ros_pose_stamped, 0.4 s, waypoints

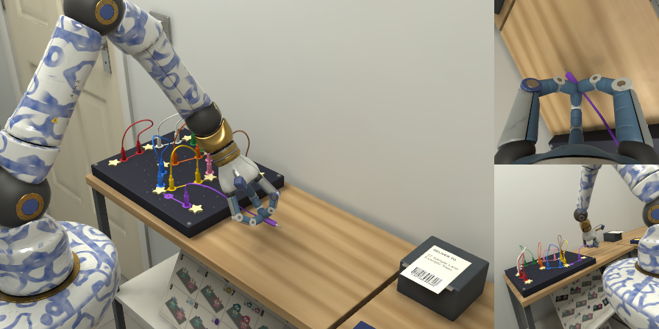R 498 -152 50, 19 -50 -84, -38 75 -54, 2, tips 0 -8 130, 9 4 132, -8 3 132. Base. Camera -247 -901 788, 59 64 -50, 72 -69 -2
pose: {position: {x: 0.4985, y: -0.1517, z: 0.0505}, orientation: {x: -0.214, y: 0.936, z: -0.277, w: 0.038}}
gripper: {position: 0.0018}
thumb: {thumb_x: 0.0000, thumb_y: -0.0079, thumb_z: 0.1297}
index: {index_x: 0.0094, index_y: 0.0045, index_z: 0.1319}
middle: {middle_x: -0.0076, middle_y: 0.0035, middle_z: 0.1323}
base: {forward: 0.0000, left: 0.0000, turn_left: 0.000}

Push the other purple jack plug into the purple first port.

pose: {position: {x: 0.4962, y: -0.1417, z: 0.0666}, orientation: {x: -0.245, y: 0.936, z: -0.254, w: 0.007}}
gripper: {position: 0.0000}
thumb: {thumb_x: 0.0000, thumb_y: -0.0040, thumb_z: 0.1276}
index: {index_x: -0.0016, index_y: -0.0005, index_z: 0.1249}
middle: {middle_x: 0.0034, middle_y: -0.0016, middle_z: 0.1242}
base: {forward: 0.0001, left: 0.0001, turn_left: 0.000}
